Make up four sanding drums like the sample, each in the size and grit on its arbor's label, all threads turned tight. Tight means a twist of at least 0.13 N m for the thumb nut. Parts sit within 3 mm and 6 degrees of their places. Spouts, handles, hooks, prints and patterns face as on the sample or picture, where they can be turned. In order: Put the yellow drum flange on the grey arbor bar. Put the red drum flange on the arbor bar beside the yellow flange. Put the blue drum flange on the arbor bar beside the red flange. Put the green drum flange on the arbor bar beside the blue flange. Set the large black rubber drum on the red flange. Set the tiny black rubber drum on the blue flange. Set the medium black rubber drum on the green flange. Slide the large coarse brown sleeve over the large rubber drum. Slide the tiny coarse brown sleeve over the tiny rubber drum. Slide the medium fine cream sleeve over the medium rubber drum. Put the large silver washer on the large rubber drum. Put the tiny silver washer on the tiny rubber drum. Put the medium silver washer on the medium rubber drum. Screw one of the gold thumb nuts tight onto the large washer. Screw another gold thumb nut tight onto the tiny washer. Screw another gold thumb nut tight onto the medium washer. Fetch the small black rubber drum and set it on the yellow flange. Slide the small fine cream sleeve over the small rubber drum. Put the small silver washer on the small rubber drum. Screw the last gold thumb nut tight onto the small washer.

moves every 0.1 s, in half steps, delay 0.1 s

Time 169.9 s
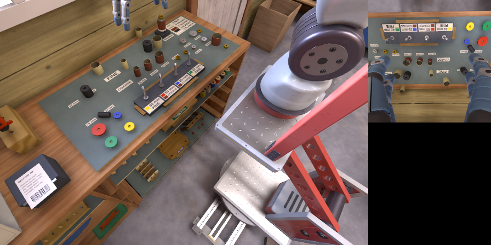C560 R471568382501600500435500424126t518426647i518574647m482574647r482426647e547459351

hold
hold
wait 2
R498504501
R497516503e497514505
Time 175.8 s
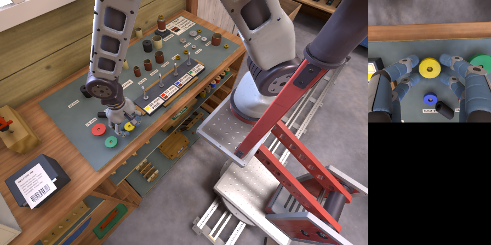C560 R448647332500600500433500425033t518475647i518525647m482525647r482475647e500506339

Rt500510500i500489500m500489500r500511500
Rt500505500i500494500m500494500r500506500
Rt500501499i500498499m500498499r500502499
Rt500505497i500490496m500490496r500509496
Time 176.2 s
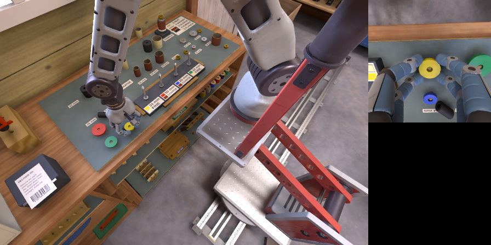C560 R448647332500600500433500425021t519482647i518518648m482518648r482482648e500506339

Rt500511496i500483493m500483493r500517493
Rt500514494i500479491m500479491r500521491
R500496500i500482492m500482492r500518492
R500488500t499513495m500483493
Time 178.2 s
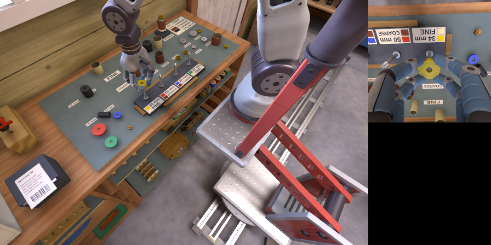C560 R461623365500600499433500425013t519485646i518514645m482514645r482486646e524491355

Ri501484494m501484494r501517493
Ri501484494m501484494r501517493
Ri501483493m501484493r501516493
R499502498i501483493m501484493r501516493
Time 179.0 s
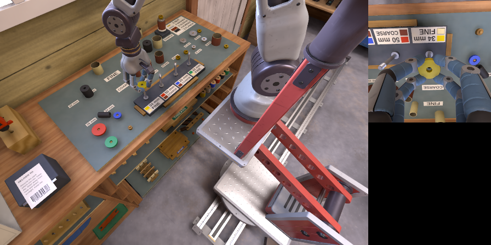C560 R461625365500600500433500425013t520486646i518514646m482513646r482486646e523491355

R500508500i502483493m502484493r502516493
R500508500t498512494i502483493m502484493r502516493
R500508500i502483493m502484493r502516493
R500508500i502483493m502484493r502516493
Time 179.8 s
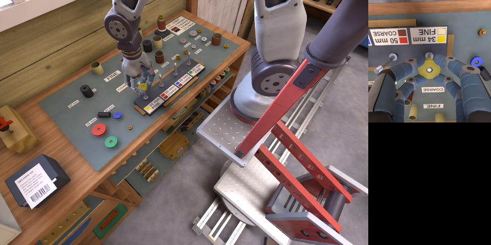C560 R461628365500600500433500425012t519486645i518514646m482514646r482486646e520492356

R500504500i502483493m502483493r502516493
R500516500i502483493m502483493r502516493
R500532500i502483493m502483493r502516493
R500546500i502483493m502483493r502516493
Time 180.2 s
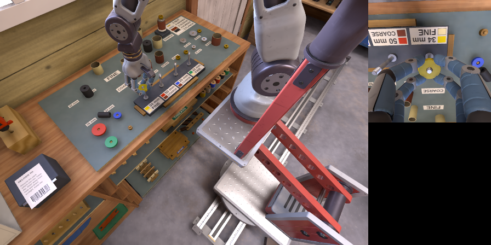C560 R461630365500600500433500425013t519486645i518514646m482514646r482486646e519493356

R500550500i502483493m502483493r502516493
R500546500i502483493m502483493r502516493
R500538500i502483493m502483493r502516493
R500526500i502483492m502483492r502516493
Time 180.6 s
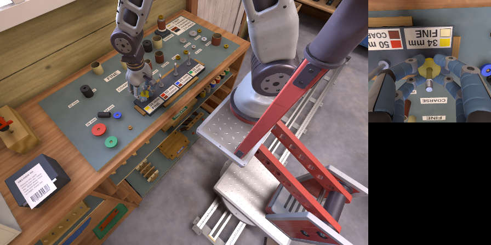C560 R461640365501600500433500425013t519486645i518514646m482514646r482486646e512497357

R500514500i502483492m502483492r502516493
R500506500i502483493m502483493r502516493
R500504500i502483493m502484493r502517493
R500502500i502483493m502484493r502517493
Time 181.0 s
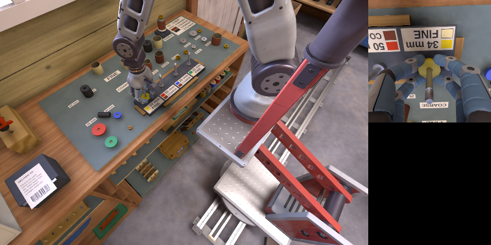C560 R461643365500600500433500425012t519486645i518514646m482514646r482486646e509499357

Ri502483493m502484493r502517493
Ri502483493m502483493r502517493
Ri502483493m502483493r502517493
Rt499507497i501490496m501490496r501511496
Rt500501500i500498500m500498500r500502500
Rt500499500i500501500m500501500r500499500
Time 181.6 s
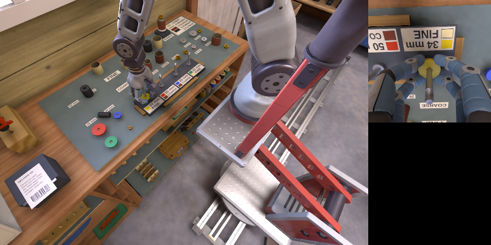C560 R461643365500600500433500425013t519486645i518514646m482514646r482485646e509499357

hold
Rt500500499i500500499m500500499r500500499
Rt500499500i500501500m500501500r500499500
Rt500496500i500504500m500504500r500496500
Rt499490500i500510500m500510500r500490500
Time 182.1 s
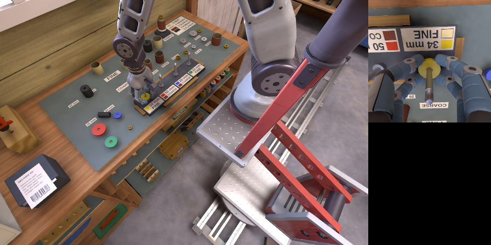C560 R461643365500600500433500425018t519483645i518517646m482517646r482483646e509499357

Rt499486501i500515500m500515500r500485500
Rt499487501i500513500m500514500r500487500
Ri500509500r500491500
hold
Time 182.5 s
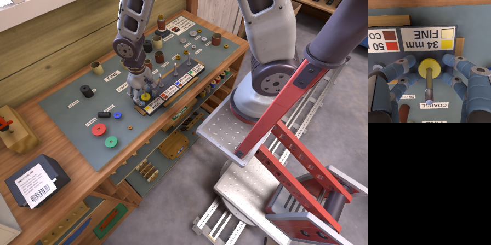C560 R461643365500600500433500425047t518469646i518531646m482531646r482469646e509499357

hold
hold
R500494500
R500482500
R499462498
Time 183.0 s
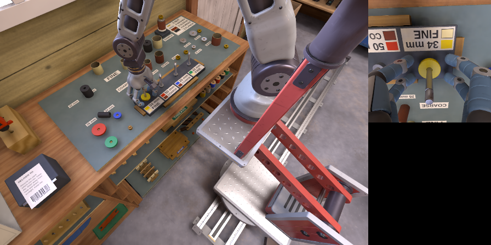C560 R461643365500600500433500425051t518467647i518534646m482533646r482466646e509499357

R495442497500504500500
R489426491500508500500
R479416481500510500500
R466418469500512500500
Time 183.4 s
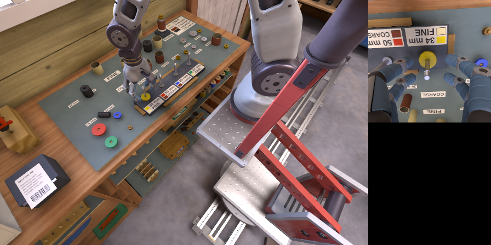C560 R460632364500600500431500427051t518467647i518534646m482533646r482466646e517494356

R448438455499514498500
R434462441499514498500
R427488433500514500500
R426506432500514500500
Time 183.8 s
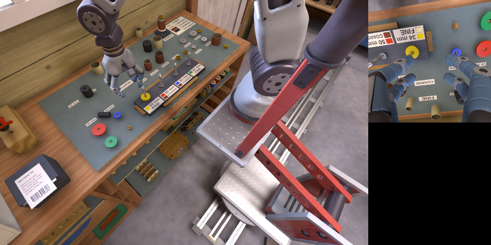C560 R450618355501600500425500434051t518467647i518534646m482533646r482466646e520493351

R426520434498514501500
R427528436498514501500
R427534436498514501500
R432540439500514500500
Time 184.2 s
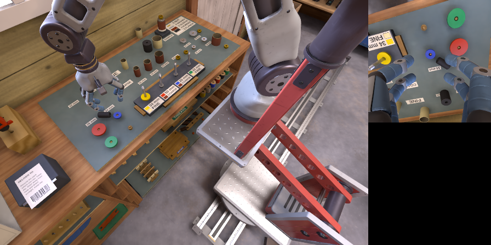C560 R434621341501600500418500442051t518467647i518534646m482533646r482466646e507500345

R442544447500512500500
R455546460498510501500
R471542475498508501500
R486534486
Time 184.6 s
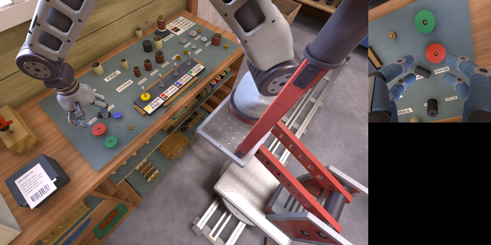C560 R421630330501600500413501450051t518467647i518534646m482533646r482466646e495510339

R494524492500502503500
R497512497
hold
hold
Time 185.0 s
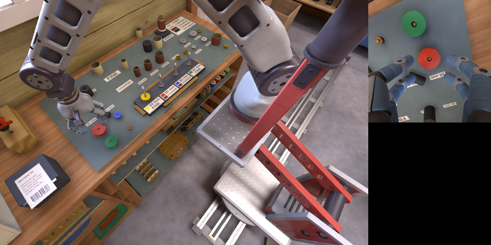C560 R419635328500600500412500452051t518467647i518534646m482533646r482466646e492513338

hold
R498512501
R498526501
R500538500
R502540499
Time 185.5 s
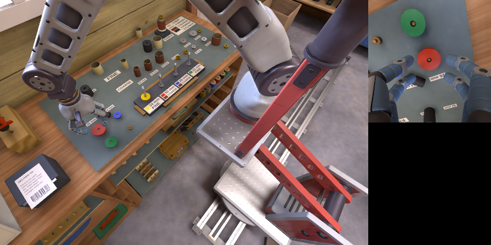C560 R419638328500600499412500452051t518467647i518534646m482533646r482466646e491514338

R500536500
R500530500
R501520502
R500512500
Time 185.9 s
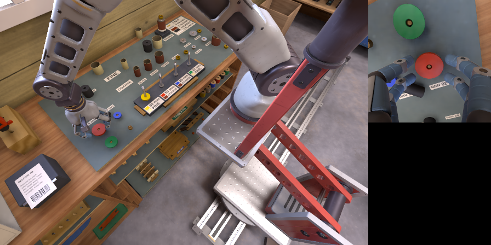C560 R419646328500600499412500452051t518467647i518534646m482533646r482466646e487518337

hold
hold
hold
Rt500503500i500497500m500497500r500503500
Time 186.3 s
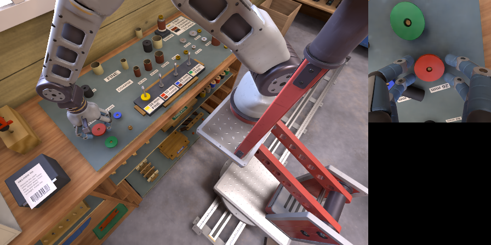C560 R419647328500600499412500452051t518467647i518534646m482533646r482466646e486519337

Rt500507500i500493500m500494500r500507500
Rt500510500i500490500m500490500r500510500
Rt500505500i500496500m500496500r500504500
Rt501500500i500496500m500501500r500504500
Rt500503499m500496499
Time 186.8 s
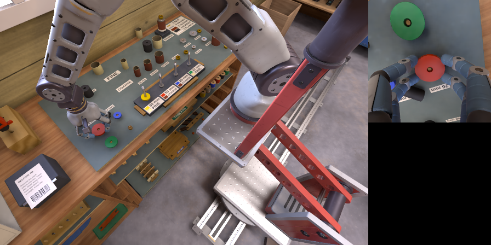C560 R419647328500600499412500452037t518474647i518527646m482528646r482473646e487519337

Rt500509497i500489497m500488497r500511497
Rt500514496i500482495m500480495r500518495
R500496500t500514495i500480493m500480494r500520493
R500488500t500513496i500481494
